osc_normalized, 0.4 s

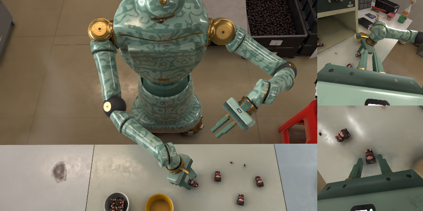R 671 110 769, 22 44 -87, 90 -43 1, 44. L 556 196 988, 49 -74 -46, -84 -54 -3, 15. Camera 959 45 1908, -49 -5 -87, -2 100 -5

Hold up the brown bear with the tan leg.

[0.003, 0.003, -0.001, 0.000, -0.001, 0.001, 0.81, 0.000, 0.001, 0.000, 0.000, 0.000, 0.000, 0.73]
